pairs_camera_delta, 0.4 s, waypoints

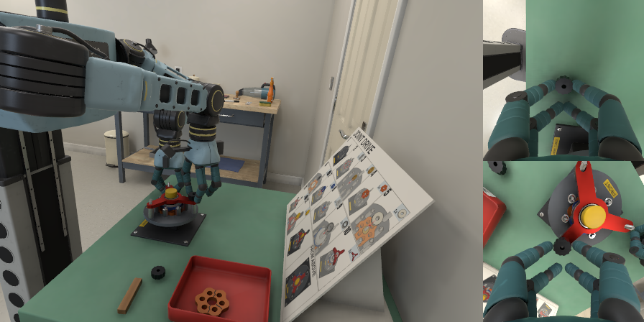R -98 74 665, -9 94 34, -55 -33 76, 28, tips 18 -23 131, 19 21 131, -19 10 127, -19 -10 127. L -214 89 831, -9 94 34, 100 9 1, 20, tips 19 19 131, 19 -18 131, -19 -6 128, -19 7 128. Base. Camera 403, 9 -94 -34

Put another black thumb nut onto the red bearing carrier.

R: position x=-18 y=-4 z=+7 rotation rx=+5.6 ry=-60.9 rz=-22.2 grip=-7 thumb thumb_x=+1 thumb_y=+4 thumb_z=+1 index index_x=+0 index_y=-3 index_z=+0 middle middle_x=+0 middle_y=+7 middle_z=+4 ring ring_x=+0 ring_y=-7 ring_z=+4 | L: position x=+0 y=+0 z=+0 grip=-15 thumb thumb_x=+0 thumb_y=-9 thumb_z=-3 index index_x=+0 index_y=+16 index_z=-6 middle middle_x=+0 middle_y=+3 middle_z=-2 ring ring_x=+0 ring_y=-4 ring_z=-2 | base forward=+0 left=+0 turn_left=+0.0
